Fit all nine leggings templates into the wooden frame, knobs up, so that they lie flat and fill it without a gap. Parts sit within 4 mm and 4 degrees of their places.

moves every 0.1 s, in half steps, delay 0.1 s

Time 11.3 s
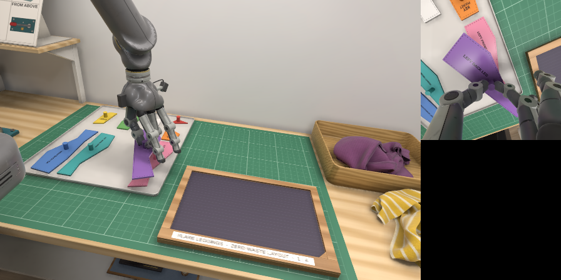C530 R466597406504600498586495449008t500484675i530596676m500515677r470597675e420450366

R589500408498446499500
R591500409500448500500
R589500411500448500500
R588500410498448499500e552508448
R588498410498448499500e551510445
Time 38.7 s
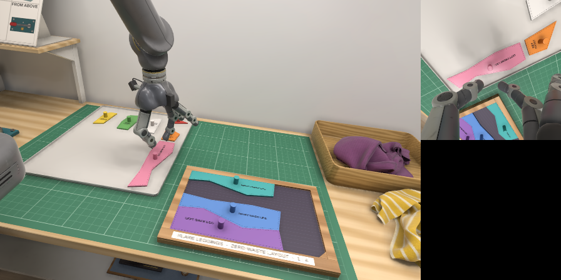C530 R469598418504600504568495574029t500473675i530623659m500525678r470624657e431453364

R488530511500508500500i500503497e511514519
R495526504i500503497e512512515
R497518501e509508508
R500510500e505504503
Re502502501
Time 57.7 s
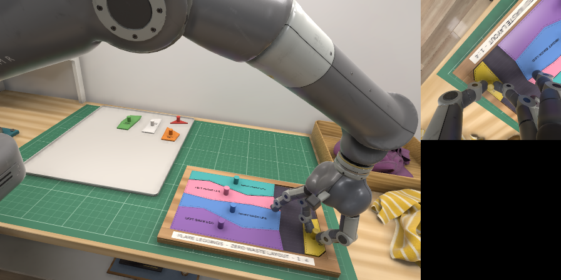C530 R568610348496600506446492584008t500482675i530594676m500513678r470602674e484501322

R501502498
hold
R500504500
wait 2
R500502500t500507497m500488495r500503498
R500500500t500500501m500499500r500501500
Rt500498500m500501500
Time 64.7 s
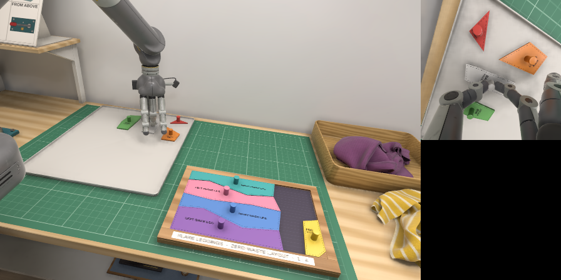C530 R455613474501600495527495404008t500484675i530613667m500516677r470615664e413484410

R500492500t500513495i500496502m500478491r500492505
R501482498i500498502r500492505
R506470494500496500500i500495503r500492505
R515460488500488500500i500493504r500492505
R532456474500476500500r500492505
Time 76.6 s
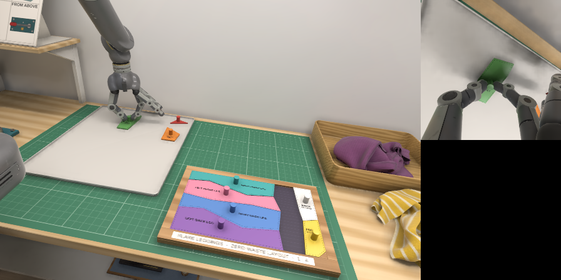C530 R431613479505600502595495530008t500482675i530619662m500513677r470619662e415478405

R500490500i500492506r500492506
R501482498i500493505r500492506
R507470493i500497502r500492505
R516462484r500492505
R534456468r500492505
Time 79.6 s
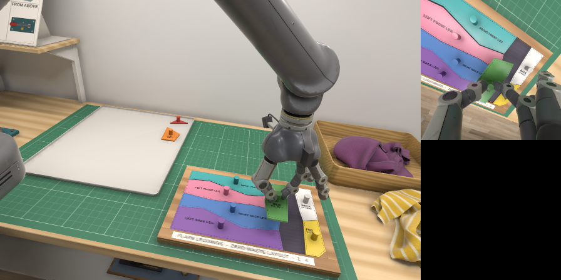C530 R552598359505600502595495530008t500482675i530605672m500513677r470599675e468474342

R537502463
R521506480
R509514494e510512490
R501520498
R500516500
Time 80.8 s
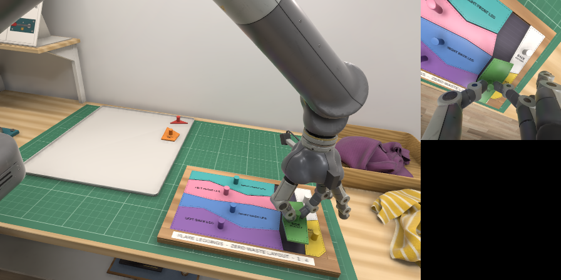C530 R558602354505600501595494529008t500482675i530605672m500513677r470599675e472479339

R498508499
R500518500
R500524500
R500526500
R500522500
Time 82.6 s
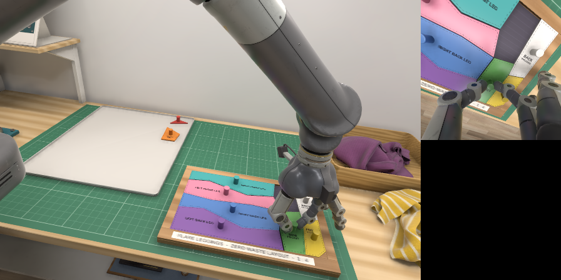C530 R558610353505600501595494529012t500480675i530606672m500516678r470599675e475483339

R500498500t500493500i500505497m500508500r500507496
R500492500t500491500i500512491m500509500r500514491
R500484500t500495501i500509493m500507501r500519487
R500472500i500512490r500517487
R498462503i500511491r500512490
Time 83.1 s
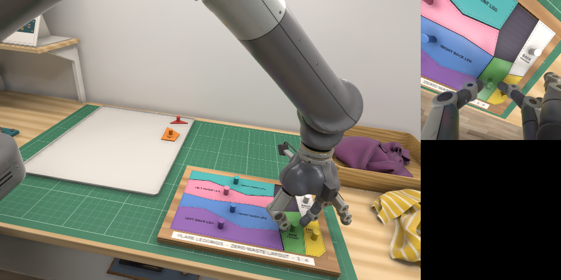C530 R558607353506600501595494530029t500472676i530615665m500525678r470616664e474482339

R490458510500504500500r500508494
R482458524500510500500i500505496
R464466546501516503500i500502498
R447476563499524502500
R433486580500532500500i500501499
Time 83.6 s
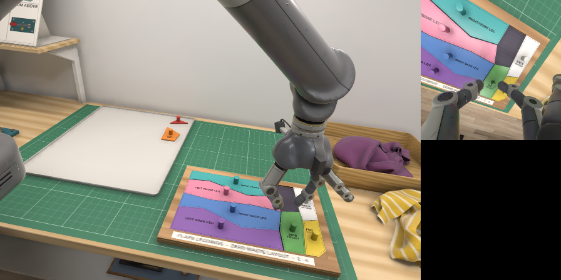C530 R550597363505600501598495517029t500472676i530624657m500525678r470624658e466473344

R423494595500536500500r500501499
R420500600499536502500
R419500602499538502500
R417500601500538500500
R417500601500538500500e455486552
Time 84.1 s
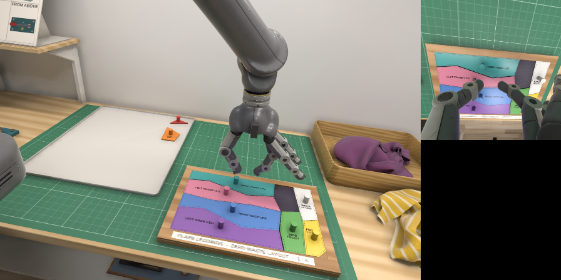C530 R528597390506600499598494481029t500472676i530625657m500525678r470623658e453466362

R418500599499538502500
R420500600500538500500
R418500604502538501500
R416498603502538501500
R420500600500538500500
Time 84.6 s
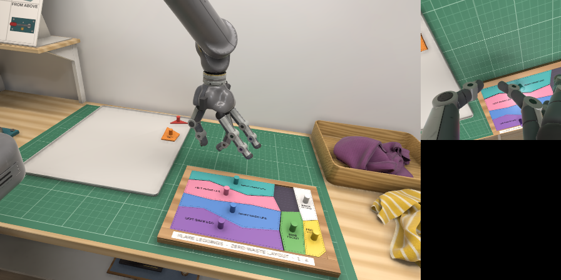C530 R506596419505600497584495446029t500472676i530625657m500525678r470623658e440465377

R419500602500536500500
R417500601500538500500
R418500599500538500500
R423502595500534500500
R432504587502532501500
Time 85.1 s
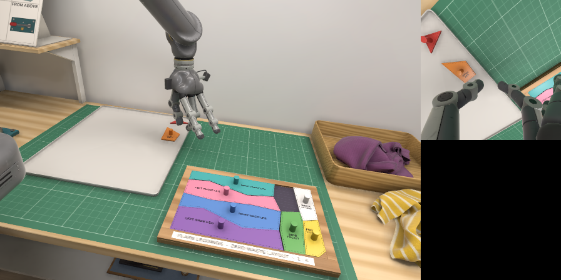C530 R483597447504600495559494419029t500472676i530625657m500525678r470623658e426469392

R445510567502526501500
R461516546500518500500e488520525
R479524527
R493530510502502501500
R498524503
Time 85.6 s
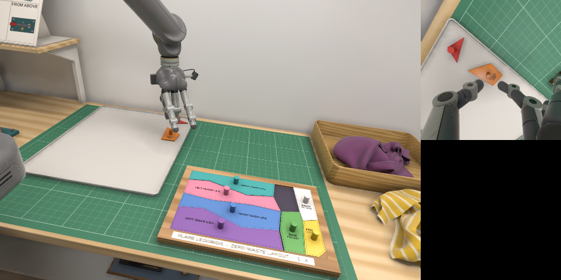C530 R474602459502600495546494411029t500472676i530625657m500525678r470623658e423474400

R500518500
R500510500500500500500
R500502500
hold
hold
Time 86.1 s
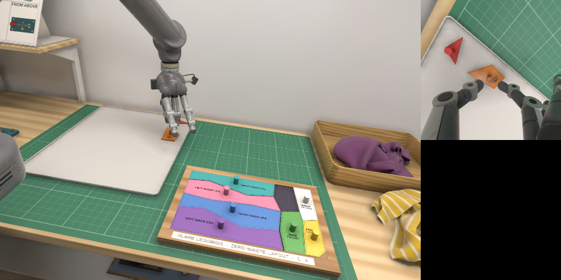C530 R474604459502600495546495411029t500472676i530625657m500525678r470623658e423476400

hold
R500508500
R500516500
R500524500
R500530500t500504500m500496500
R500528500t500505500m500495500
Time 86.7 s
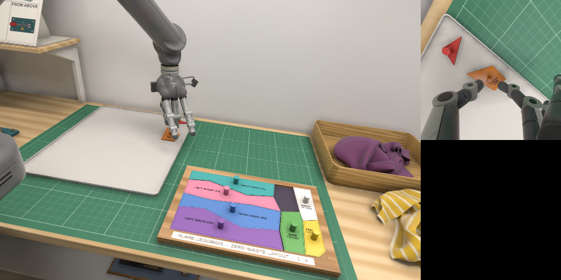C530 R474609459502600495546495411029t500473676i530625657m500525678r470623658e424478402

R500520500t500505500m500495500
R500510500t500505500m500495500
R498506499t500505500m500495500
R500502500t500505500m500495500
Rt500505500m500495500
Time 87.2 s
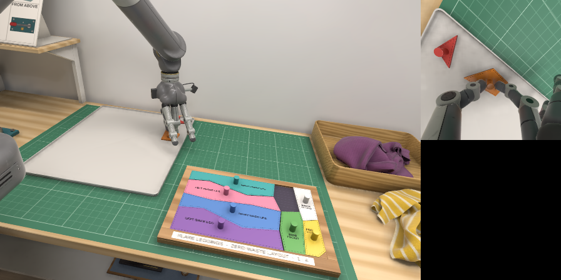C530 R474613459502600495546495411015t500480676i530625657m500517678r470623658e425480403

Rt500502500m500498500
Rt500505498i500498502m500491496r500500499
Rt500510495i500493506m500483492r500496503
Rt500515493i500493506m500477488r500493506
Rt500514494i500492506m500478490r500493506
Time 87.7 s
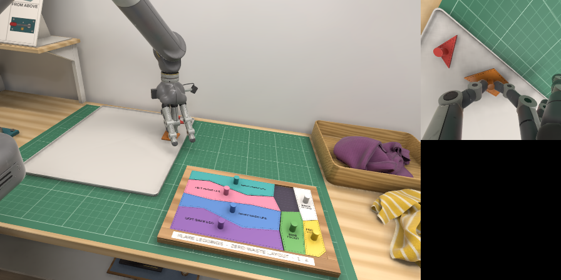C530 R474613459502600495546495411008t500483675i530620661m500514677r470616664e425480403

Ri500492506r500494504
R500498500i500492506r500495504
R500492500i500492505r500495503
R501482498i500492505r500494504
R503470495500496500500i500492505
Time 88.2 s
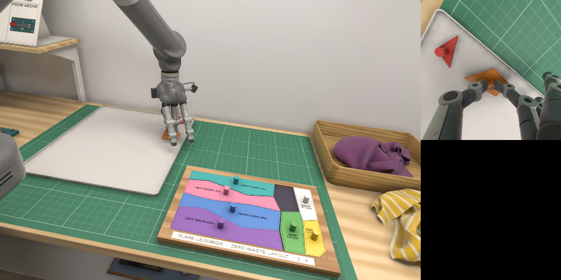C530 R474611459502600495546495411008t500483675i530608669m500514677r470608670e425479403

R510462490500488500500i500492505r500495503
R523456480500476500500i500492505r500497501
R537456470500464500500
R550462459500452500500i500496502r500498501
R558470450499442502500r500495502
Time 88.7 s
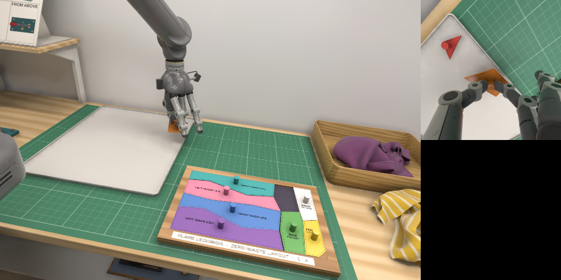C530 R482600452504600497569495428008t500483675i530598675m500514677r470603673e428471394

R560484447499438502500
R563494446500438500500
R563498446500436500500i500498500r500496502
R563498446500436500500
R563500446500438500500e550498454
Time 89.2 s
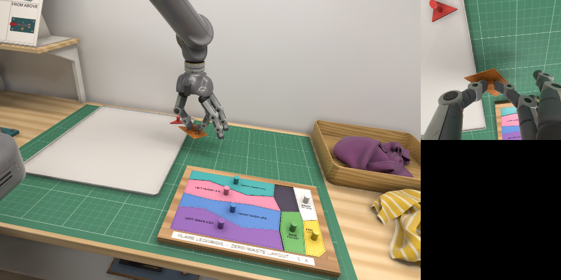C530 R499597437505600499598495481008t500483675i530595676m500514677r470596676e440468382

R563500446500436500500e550500452
R563500446500436500500e547504452
R562500448500438500500
R562500448500438500500
R563500446500436500500
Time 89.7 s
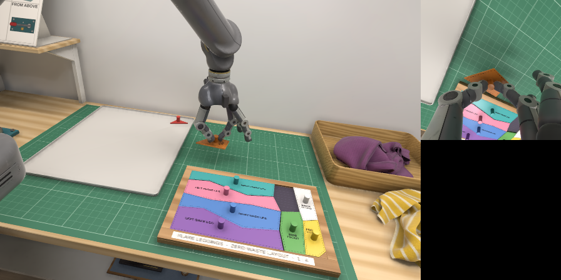C530 R517597422504600502591495542008t500483675i530595676m500514677r470595676e453470369

R563500446500436500500
R561500445500436500500
R561498445500436500500
R562500448501436498500
R562500448501436498500
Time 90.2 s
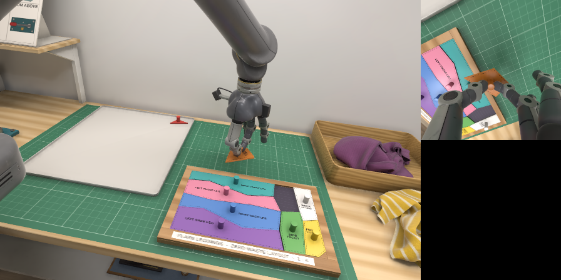C530 R534597407502600505548495587008t500483675i530595676m500514677r470595676e464475356

R563500446500438500500
R563500446500438500500
R561500445500436500500
R560500447498436499500
R558500450498440499500
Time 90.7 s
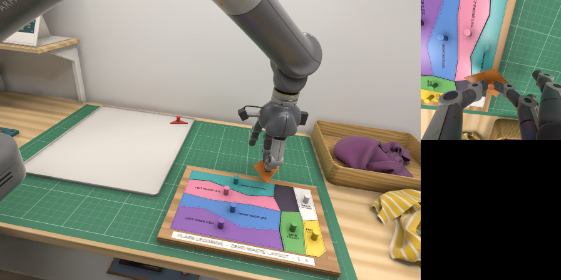C530 R551597391499600505489495599008t500483675i530595676m500514677r470595676e475484345

R550500459500450500500
R540500466501460498500
R526504479501472498500e517524482
R513508487500486500500
R506514494
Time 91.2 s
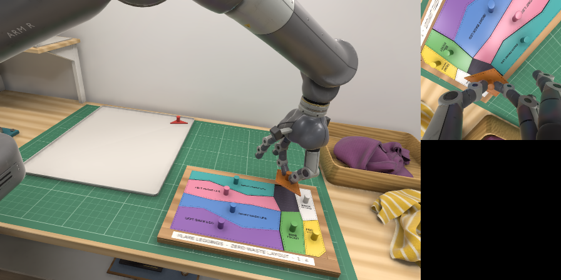C530 R561598383497600505456494590008t500483675i530595676m500514677r470595676e480492339

R501520498498498499500
R499518502
R500512500
R500506500
hold
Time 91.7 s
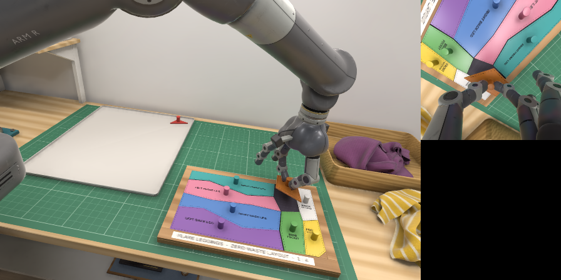C530 R561602383498600504455495589008t500483675i530595676m500514677r470595676e481494340

hold
hold
R501508498
R501518498502498501500
R501526498
R503526499
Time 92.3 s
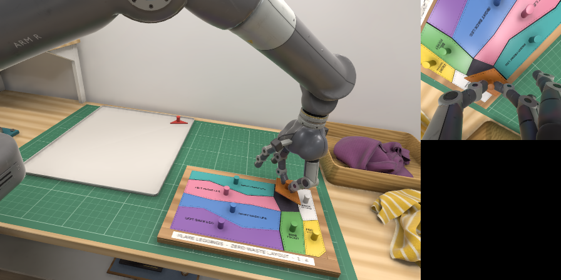C530 R561606383497600505454494589008t500483675i530595676m500514677r470595676e482496340

R503522499
R500516500
R502510501
R502504504
R502502504
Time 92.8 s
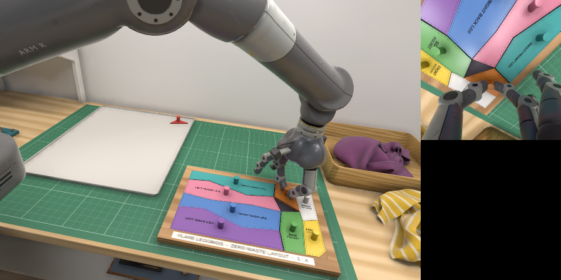C530 R562610383497600505455494589008t500483675i530595676m500514677r470595676e483499340

R502502501
R502502501
R502504501
hold
hold
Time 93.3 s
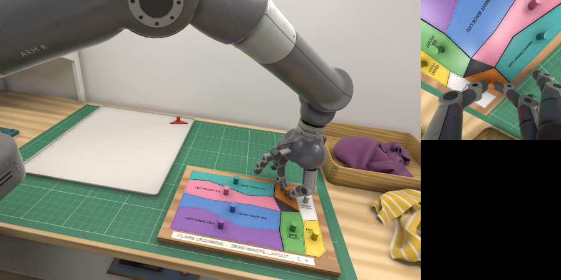C530 R562611383497600505455494589008t500483675i530595676m500514677r470595676e484500341

hold
R500502500t500507497m500489496
R500500500t500499500m500499500
Rt500498500m500501500
R500500500t500497500m500502500
R500498500t500496500m500503500
R500496500t500493500i500508496m500507500r500509496
R498492499t500493500i500519490m500508500r500517491
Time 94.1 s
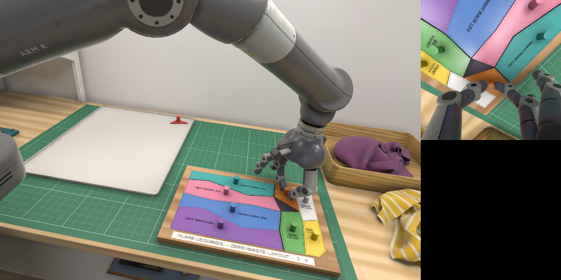C530 R562610383497600505455494589015t500479675i530595676m500518678r470595676e484499341

R498486499i500520489m500506500r500521487
R500472500i500516489r500519487
R499462504500498500500i500512490
R492458512500494500500i500509492r500509493
R480460523499490502500i500507495
